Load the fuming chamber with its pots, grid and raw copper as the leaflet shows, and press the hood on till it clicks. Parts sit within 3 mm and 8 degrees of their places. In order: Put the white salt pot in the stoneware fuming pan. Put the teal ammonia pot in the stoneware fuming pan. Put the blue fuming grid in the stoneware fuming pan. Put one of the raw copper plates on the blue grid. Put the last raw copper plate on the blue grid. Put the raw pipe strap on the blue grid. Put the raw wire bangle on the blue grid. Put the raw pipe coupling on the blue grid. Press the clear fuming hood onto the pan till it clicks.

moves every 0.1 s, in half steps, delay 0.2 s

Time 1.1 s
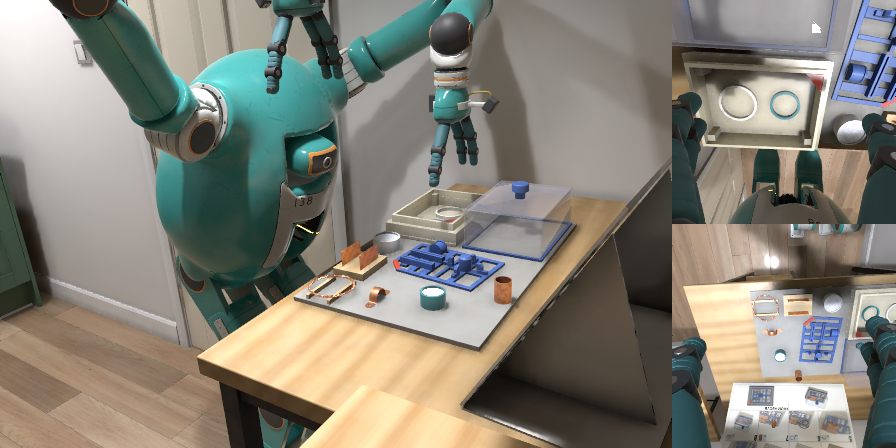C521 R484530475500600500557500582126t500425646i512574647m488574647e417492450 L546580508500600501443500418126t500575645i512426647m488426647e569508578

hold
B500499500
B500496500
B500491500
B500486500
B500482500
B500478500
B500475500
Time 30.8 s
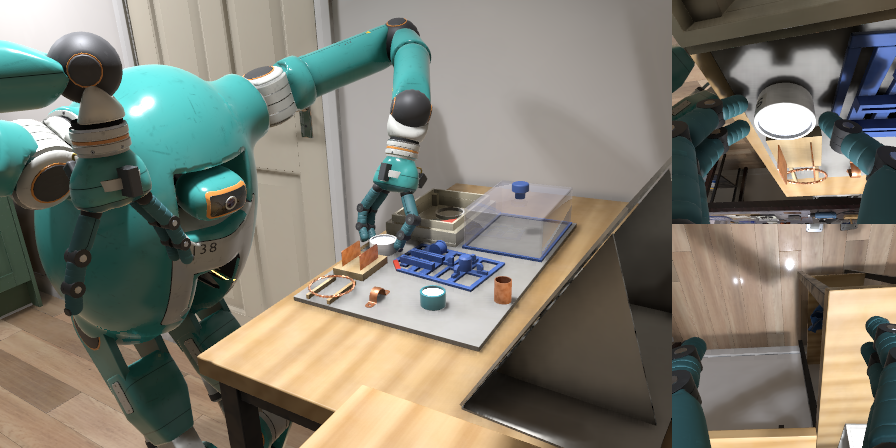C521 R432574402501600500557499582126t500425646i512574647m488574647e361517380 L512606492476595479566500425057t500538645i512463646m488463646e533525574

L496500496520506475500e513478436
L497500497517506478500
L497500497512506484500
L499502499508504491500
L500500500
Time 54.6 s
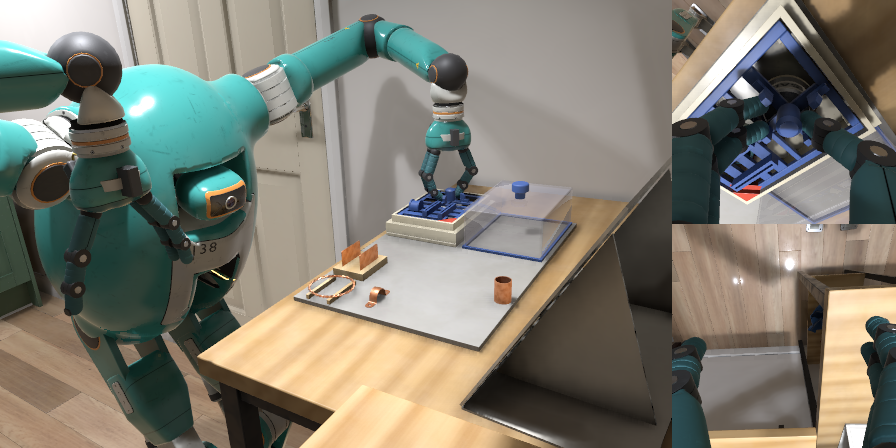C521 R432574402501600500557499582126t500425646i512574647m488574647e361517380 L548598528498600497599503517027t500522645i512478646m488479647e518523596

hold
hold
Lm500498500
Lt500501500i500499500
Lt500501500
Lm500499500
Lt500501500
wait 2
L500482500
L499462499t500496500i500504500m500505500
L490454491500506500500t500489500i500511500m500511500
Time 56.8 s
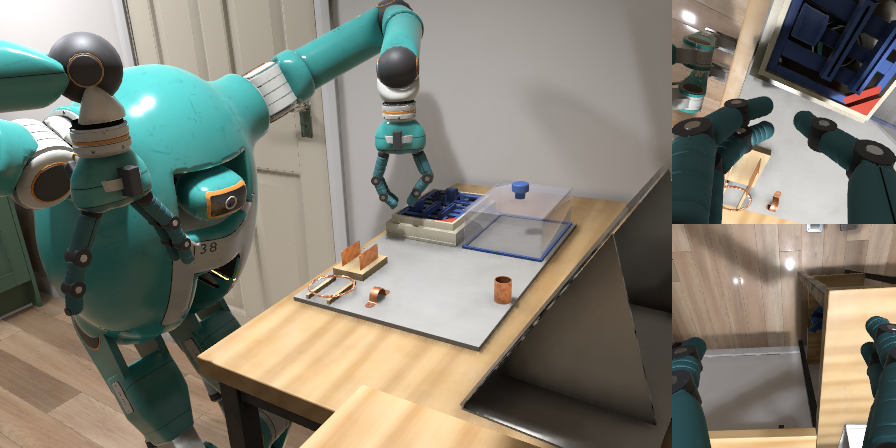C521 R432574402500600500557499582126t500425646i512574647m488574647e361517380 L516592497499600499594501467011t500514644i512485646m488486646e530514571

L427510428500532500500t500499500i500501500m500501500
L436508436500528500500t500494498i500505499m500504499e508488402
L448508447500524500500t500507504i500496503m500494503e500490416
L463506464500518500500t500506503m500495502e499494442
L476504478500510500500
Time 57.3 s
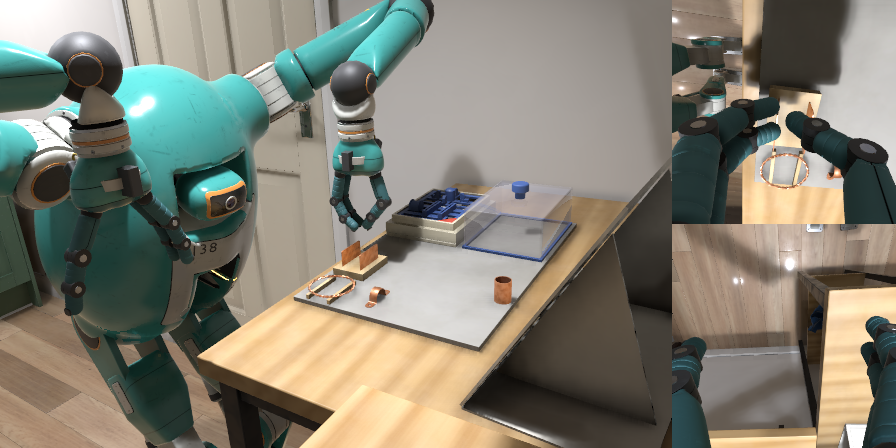C521 R432574402501600500557499582126t500425646i512574647m488574647e361518380 L500594481500600501583501445003t500509643i512489645m488490645e534511543

L488500489500504500500
Li500499500
hold
hold
hold
L503506500
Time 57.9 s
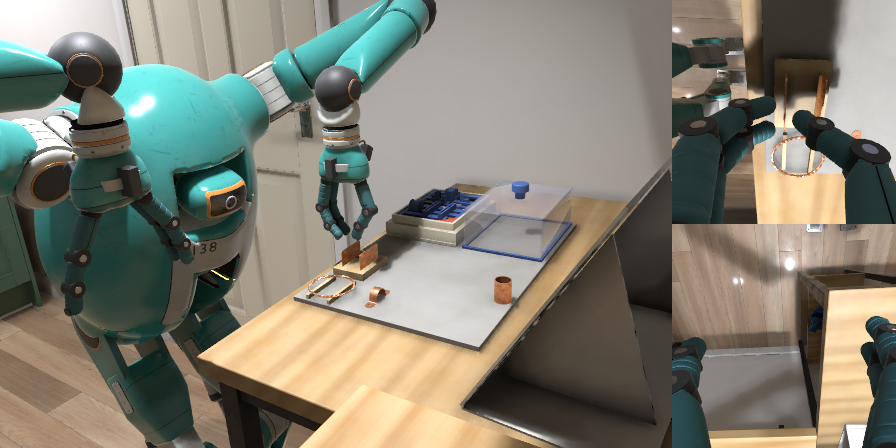C521 R432574402501600500557499582126t500425646i512574647m488574647e361517380 L497595478500600501581501441013t500516646i512485647m488485647e533510538

L503514500500498500500
L501520499
L500524500500498500500
L500522500
L500518500t500495500i500504500m500504500
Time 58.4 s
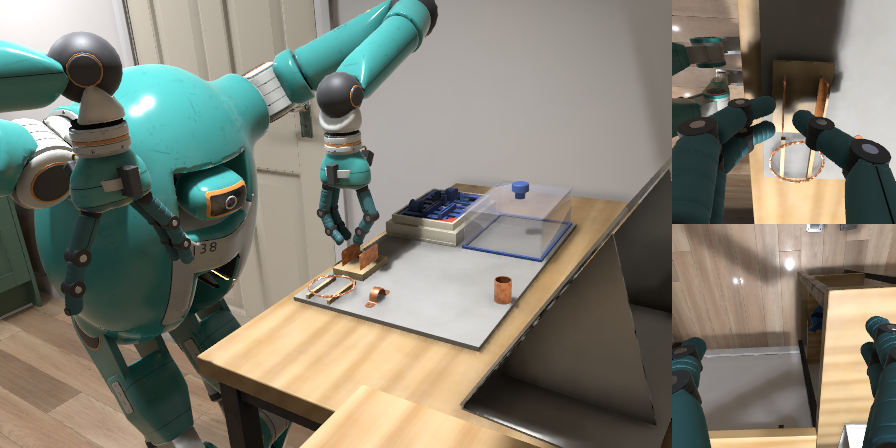C521 R432574402501600500557499582126t500425646i512574647m488574647e361517380 L497599478500600501582501442013t500516646i512485647m488485647e534513537

L500514500t500494500i500505500m500505500
L500510500i500505500m500505500
Lt500494500i500505500m500505500
Lt500494500i500505500m500505500
Li500505500m500505500
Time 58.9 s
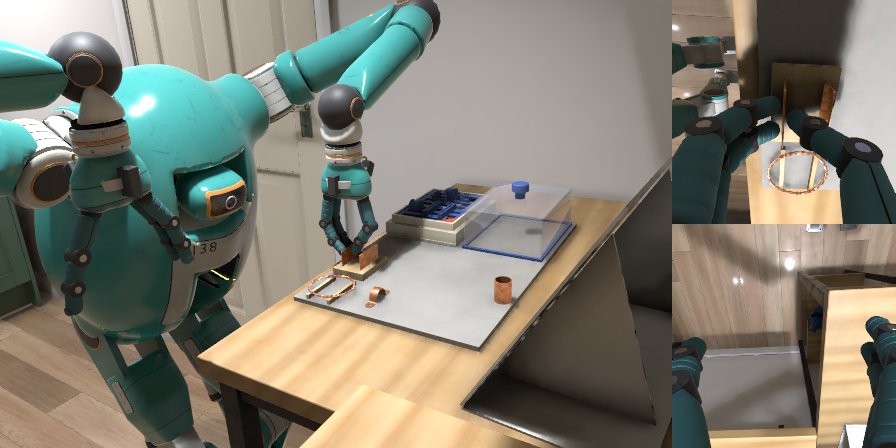C521 R432574402501600500557499582126t500425646i512574647m488574647e361517380 L497602478500600501582501442001t500509646i512491647m488491647e535514535

Lt500497498i500502499m500502499
Lt500492495i500506496m500506496
Lt500487492i500510494m500510494
L500498500t500486492i500511495m500511495
L500482500
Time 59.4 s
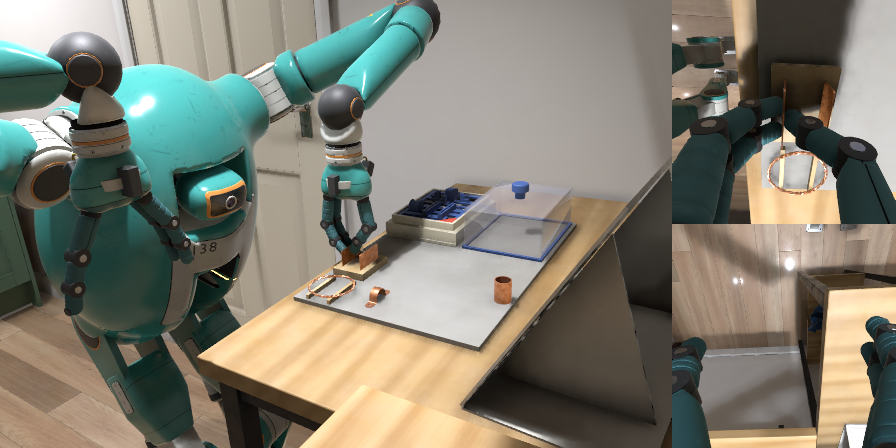C521 R432574402501600500557499582126t500425646i512574647m488574647e361517380 L497602478500600501582501442000t500506645i512493646m488493646e535514535

L504462504
L522454520503500500500t500487494
L543454539e493482570
L565464556504498501500e493492591
L577476567507498501500e493506597
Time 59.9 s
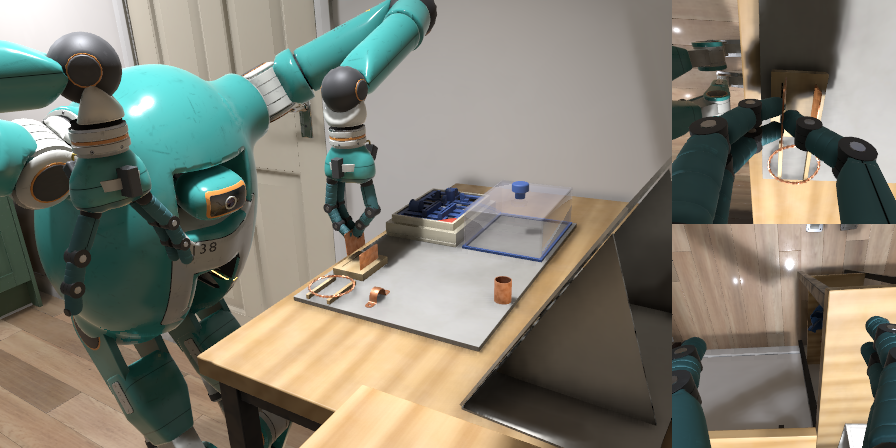C521 R432574402501600500557499582126t500425646i512574647m488574647e361517380 L502593482500600502582501442000t500506645i512493646m488493646e534511545

L583484573507500501500e489514598
L583486573507500501500e484514591
L581484571506498500500
L580484570506498500500
L571490562506500500500
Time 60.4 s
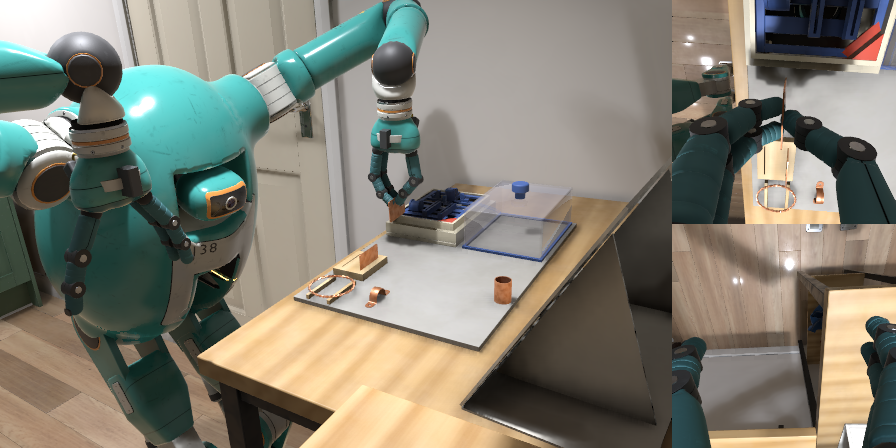C521 R432574402501600500557499582126t500425646i512574647m488574647e361517380 L523587501498600507582506443000t500506645i512493646m488493646e530514571

L558496550506500500500
L538506532
L521512516
L507510507501500499500
hold
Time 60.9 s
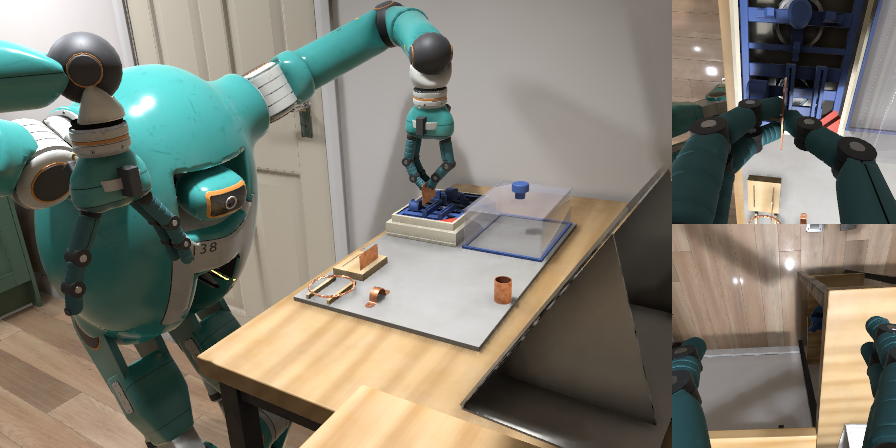C521 R432574402501600500557499582126t500425646i512574647m488574647e361517380 L537587513497599510582508444000t500506645i512493646m488493646e527517580

L500500500
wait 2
L501502499
L501506499503502500500
L501508499
L500506500
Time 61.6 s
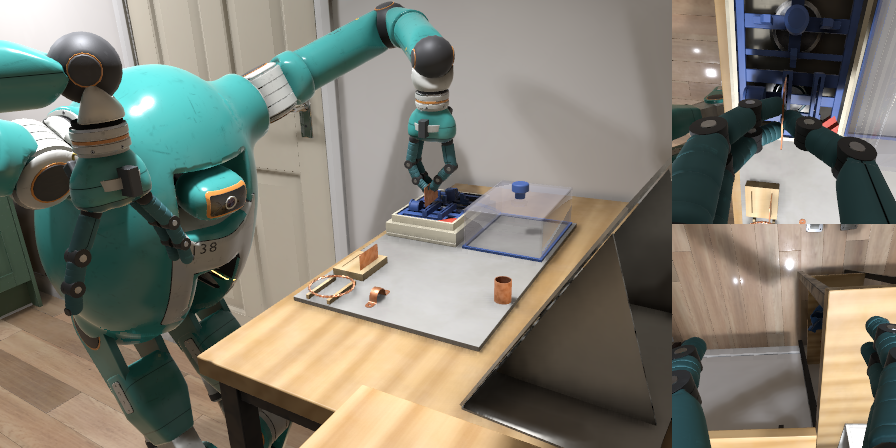C521 R432574402501600500557499582126t500425646i512574647m488574647e361517380 L537588513498599511582508443000t500506645i512493646m488493646e527518580

L500506500
L500506500
L499506499
L500508500499500501500
L500508503496500502500
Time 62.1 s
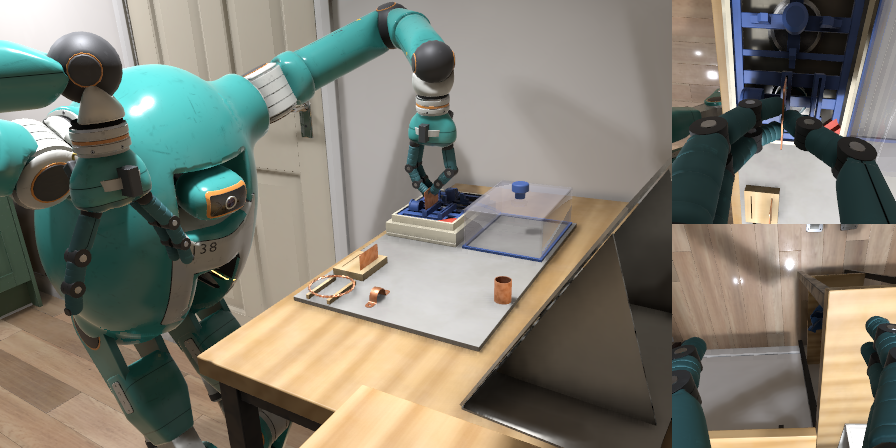C521 R432574402501600500557499582126t500425646i512574647m488574647e361517380 L537590513498599512582508443000t500506645i512493646m488493646e528518579

L502508504493500505500
L503508503492500506500
L503508503493500505500
hold
hold
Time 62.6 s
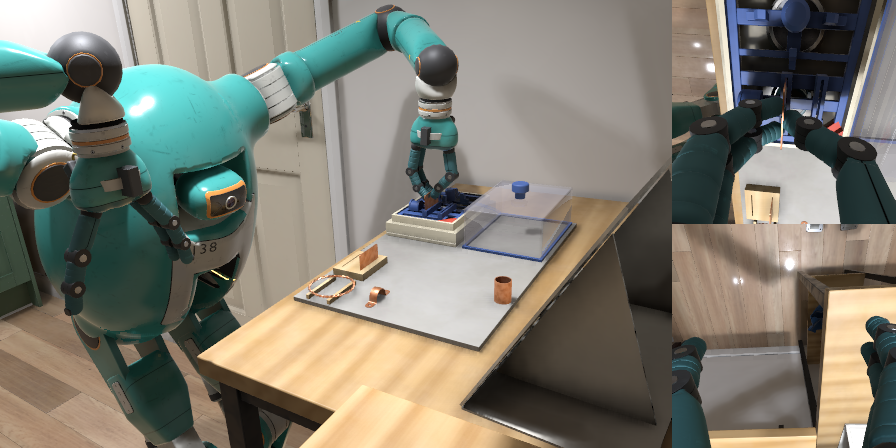C521 R432574402501600500557499582126t500425646i512574647m488574647e361517380 L537592513494600506582508443000t500506645i512493646m488493646e527519582

hold
Lt500494497i500505498m500506498
Lt500499500i500501500m500501500
Lt500502500i500498500m500498500
Lt500503500i500497500m500497500
L501502501t500504500i500496500m500496500
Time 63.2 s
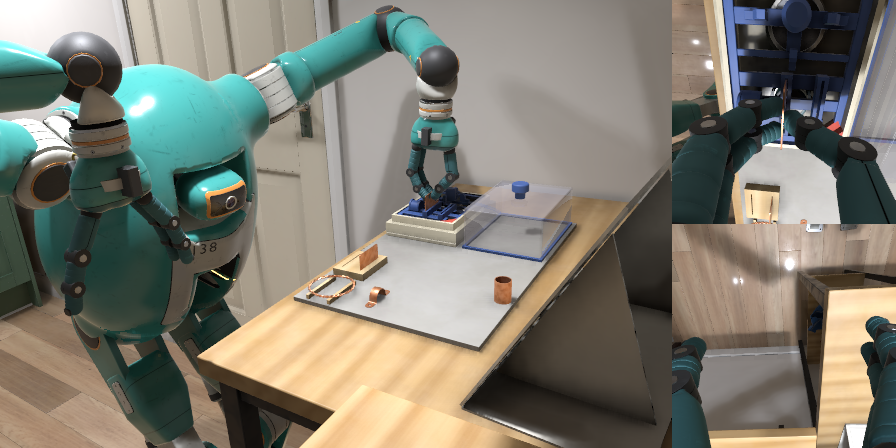C521 R432574402501600500557499582126t500425646i512574647m488574647e361517380 L537592514494600506582508443000t500507645i512492646m488492647e526519582

Lt500506500i500495500m500495500
hold
Lt500504500
hold
hold
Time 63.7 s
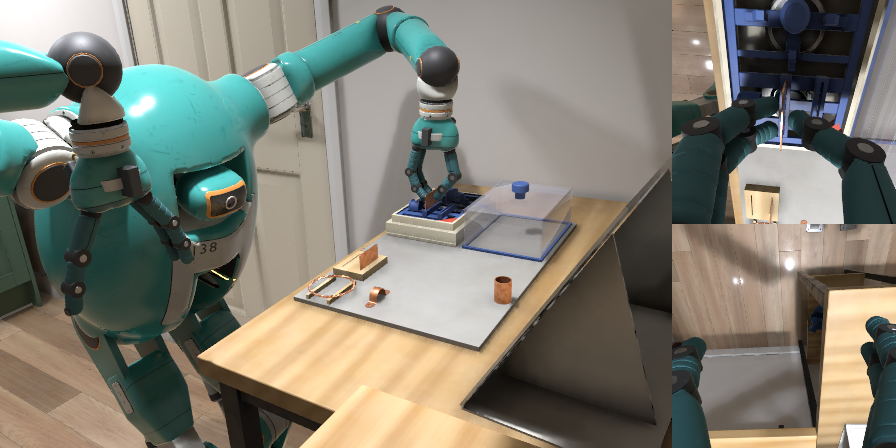C521 R432574402501600500557499582126t500425646i512574647m488574647e361517380 L538593514494600506582508443009t500513645i512487646m488487646e526519582

hold
hold
L500482500
L497464497t500501500i500499500m500499500
L483462480
L467474459499500499500e508480470
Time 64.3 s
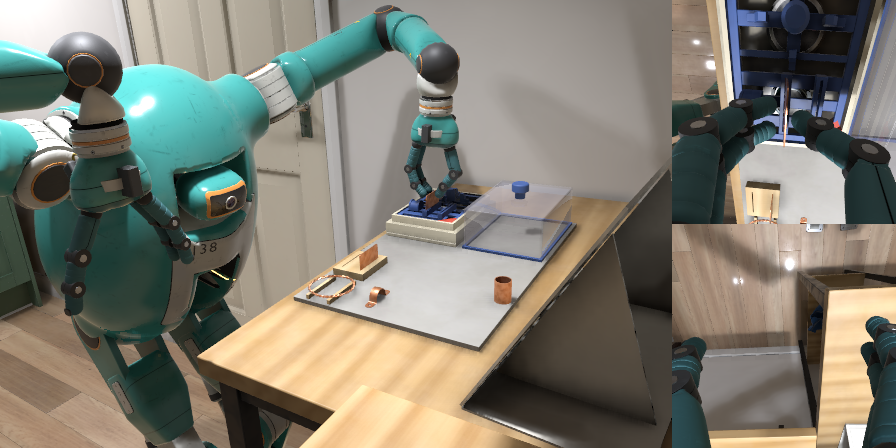C521 R432574402501600500557499582126t500425646i512574647m488574647e361517380 L537588513494600506582508443012t500515645i512486646m488486647e526519583

L450494436497500497500e517476448
L437510421497500497500e525480428
L431520415497500497500e527484414
L431522415e525488410
L432522417496500499500e518488403
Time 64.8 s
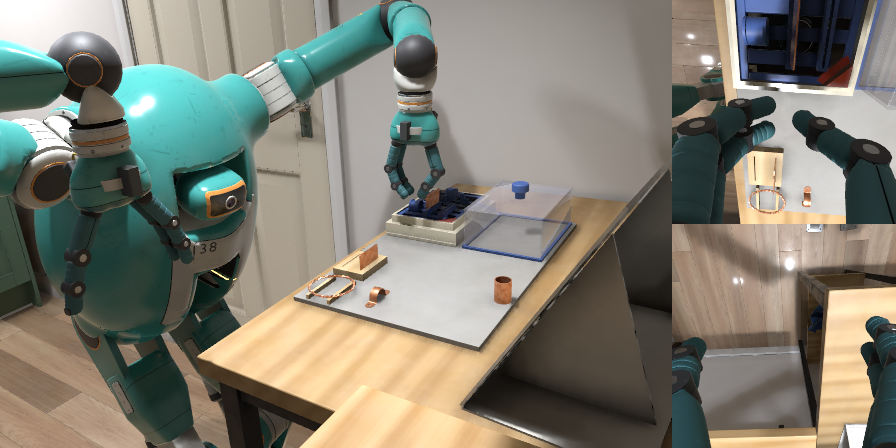C521 R432574402500600500557499582126t500425646i512574647m488574647e361518380 L522589494497600504582505443013t500516645i512485646m488485647e531514567

L433522420496500499500
L440520429496502499500
L451514441496502499500
L467510459
L479508473499500499500
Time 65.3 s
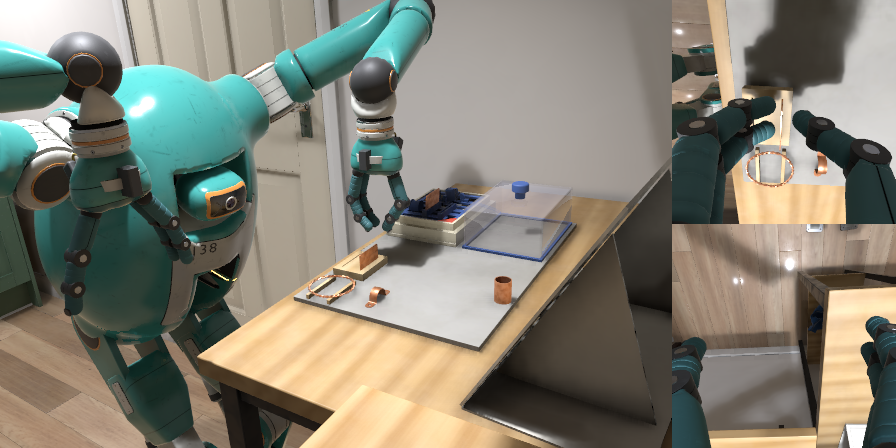C521 R432574402501600500557499582126t500425646i512574647m488574647e361518380 L507593476499600502581502442013t500516645i512485646m488485647e534512542

L490504488
hold
hold
hold
L500508500
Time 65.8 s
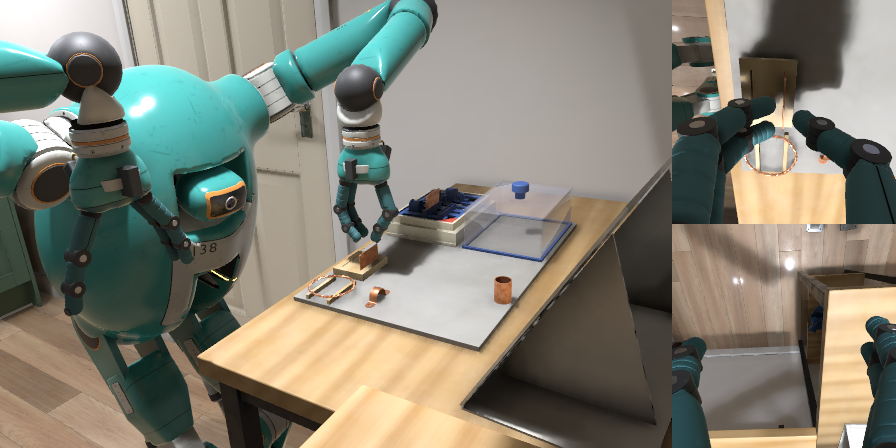C521 R432574402501600500557499582126t500425646i512574647m488574647e361518380 L504594473499600501581501442013t500516645i512485646m488485647e534512537

L500514500
L500520500
L499522499499500499500
L499522499
L500520500t500496500i500504500m500504500e500504492
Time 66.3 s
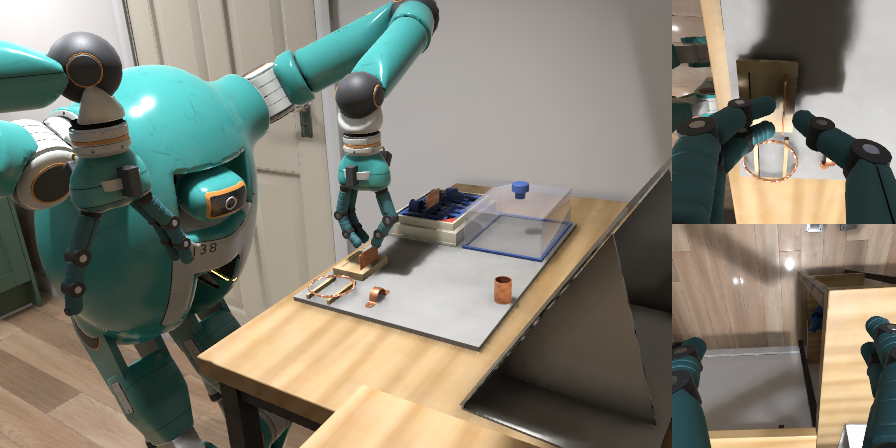C521 R432574402501600500557499582126t500425646i512574647m488574647e361518380 L504599473500600501581501442013t500516645i512485646m488485647e535514536

L501516501t500495500i500505500m500505500
L500510500t500495500m500505500
Lt500495500i500505500m500505500
Lt500495500i500505500m500505500
Lt500495500i500505500m500505500
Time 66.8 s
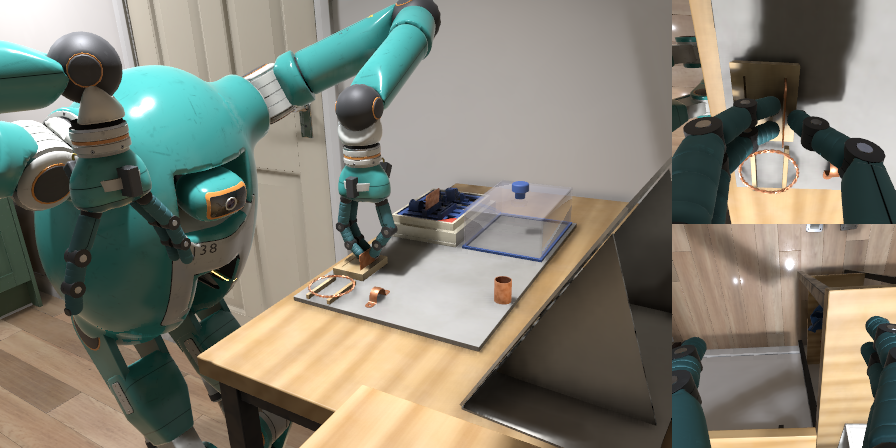C521 R432574402501600500557499582126t500425646i512574647m488574647e361518380 L504602473500600501581501442002t500510645i512491647m488491647e535515535

Lt500499500i500501500m500501500
Lt500495497i500504498m500504498
Lt500489494i500508496m500508496
L501498499t500486492i500511494m500511494
L500480500i500510495
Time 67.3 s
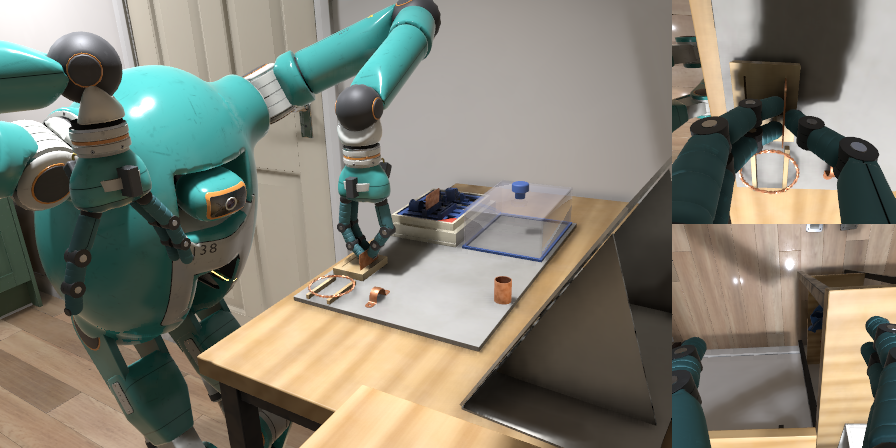C521 R432574402501600500557499582126t500425646i512574647m488574647e361518380 L504602473500600501581501442000t500507645i512493646m488493647e535515535

L504462504t500487493i500510495m500511495
L522454520501500501500
L544454540504500501500t500487494
L564464558504498501500
L575476569506498500500e494500587
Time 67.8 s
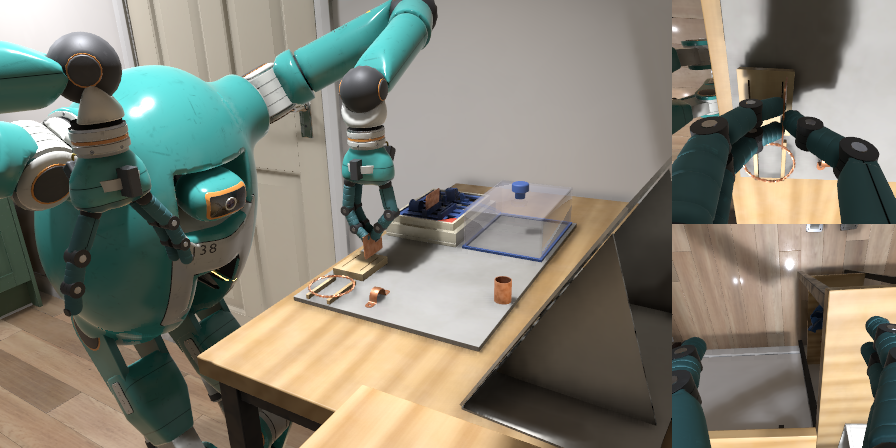C521 R432574402501600500557499582126t500425646i512574647m488574647e361518380 L511592479499600502581502442000t500507644i512493646m488494646e534512543

L581484574507498501500e490502585
L581484574507500501500
L580486573506500500500
L577486570506498500500
L570490563506498500500
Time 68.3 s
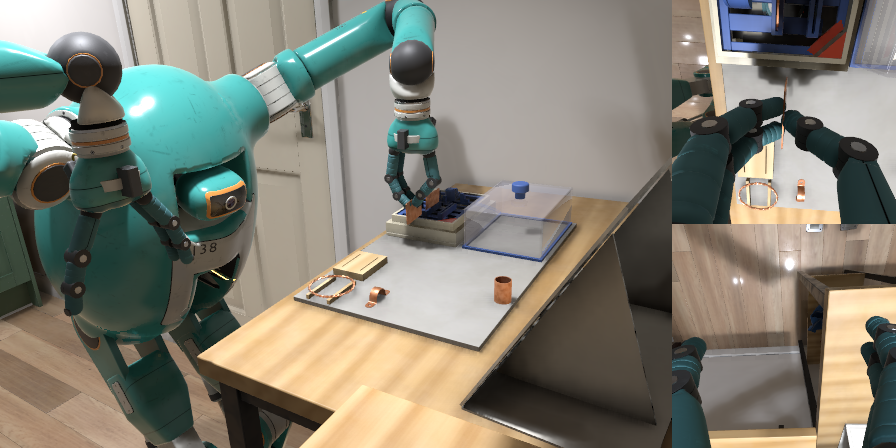C521 R432574402501600500557499582126t500425646i512574647m488574647e361518380 L530587497498600506582505443000t500507645i512493646m488493646e531514566

L558494553506500500500
L537504534
L519512518503500500500
L509510508
hold
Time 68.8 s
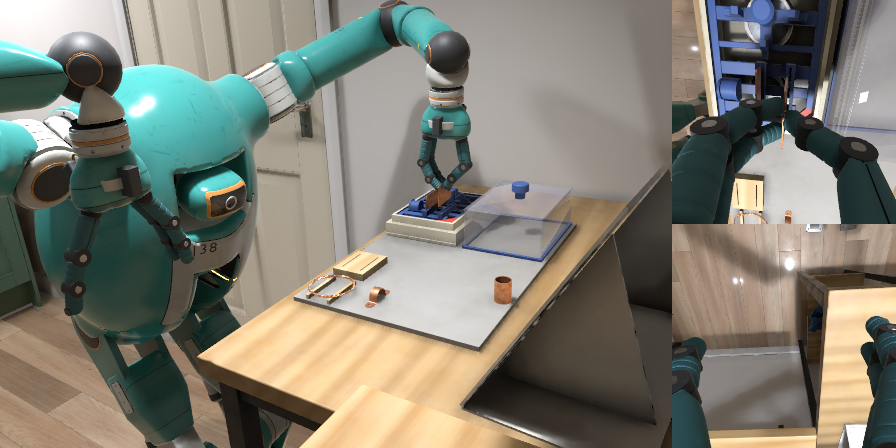C521 R432574402501600500557499582126t500425646i512574647m488574647e361518380 L543588509497599510582508444000t500506645i512493646m488493646e529517575

hold
hold
L500502497501500499500
L500506497501502499500
L500508497
L500508500
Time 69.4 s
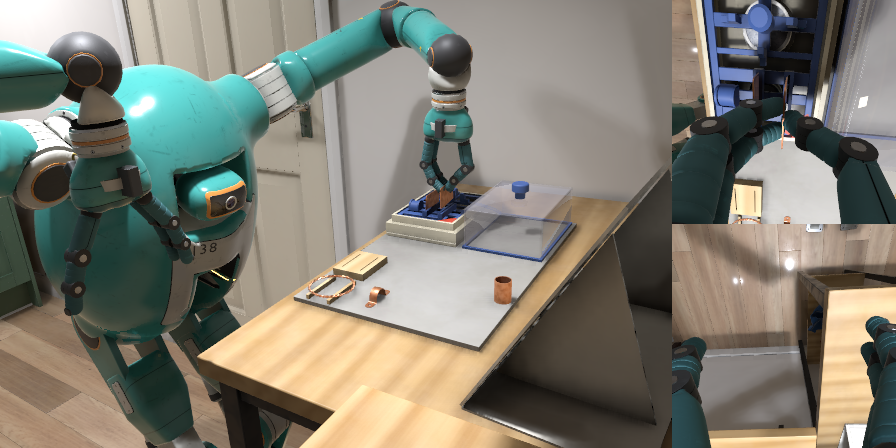C521 R432574402501600500557499582126t500425646i512574647m488574647e361518380 L544588509498599511582508444000t500506645i512493646m488493646e530517575

L500506500
L499506499
L499506499
L500506500
L501508501499500501500
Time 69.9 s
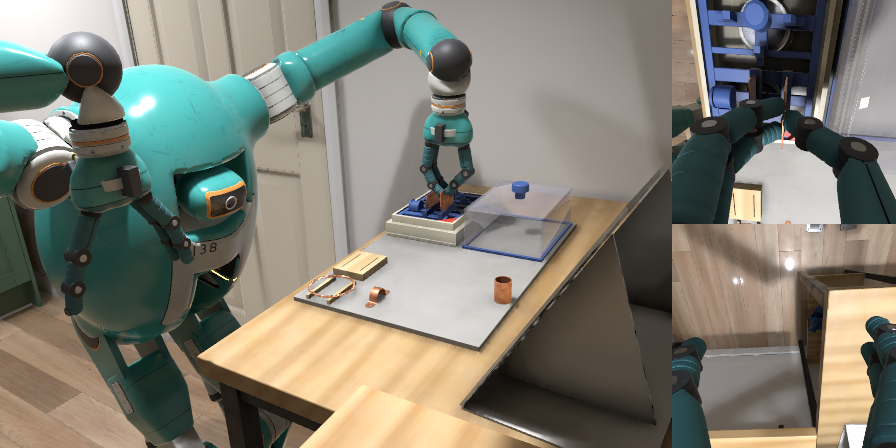C521 R432574402501600500557499582126t500425646i512574647m488574647e361518380 L543590508498599511582508443000t500506645i512493646m488493646e530518574

L501508501494500503500
L503508503493500505500
L502506504493500505500
L502506504494500503500
hold
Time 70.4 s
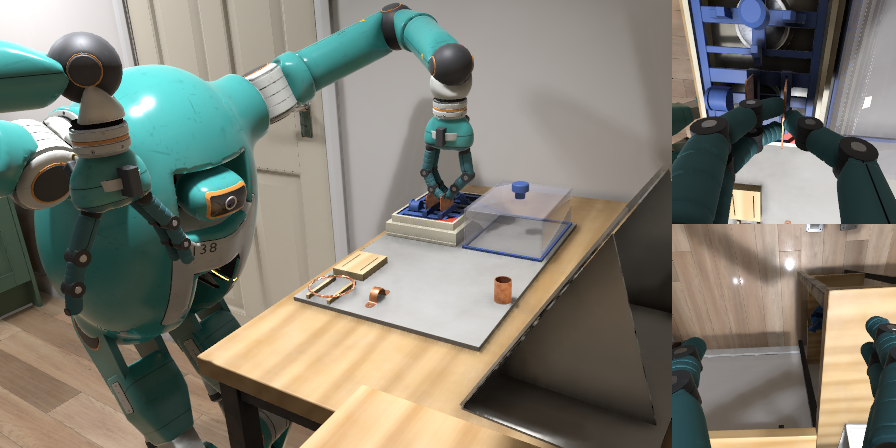C521 R432574402501600500557499582126t500425646i512574647m488574647e361518380 L544592509495600507582508443000t500506645i512493646m488493646e529519577

hold
hold
Lt500493497i500505498m500506498
Lt500501500i500501500m500501500
Lt500502500i500499500m500499500
Lt500503500i500497500m500497500
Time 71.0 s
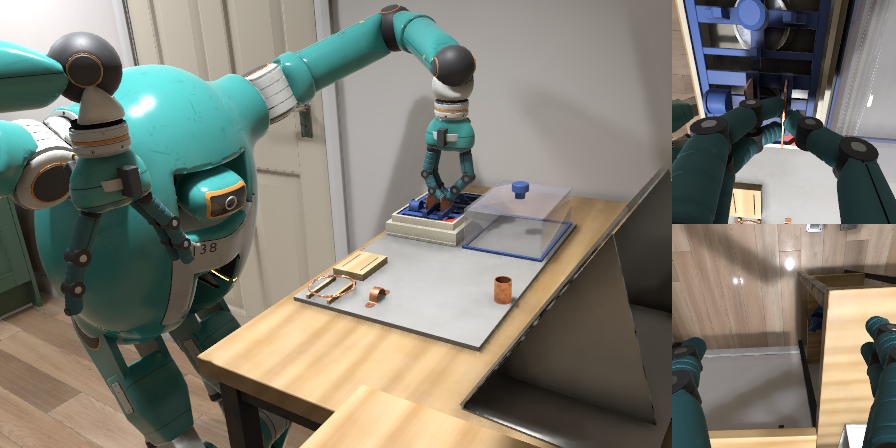C521 R432574402501600500557499582126t500425646i512574647m488574647e361518380 L544593509495600505582507443000t500507645i512493646m488493646e529519577

Lt500503500i500496500m500496500
Lt500505500i500495500m500495500
Lm500496500
Li500497500m500497500
Lt500502500m500498500
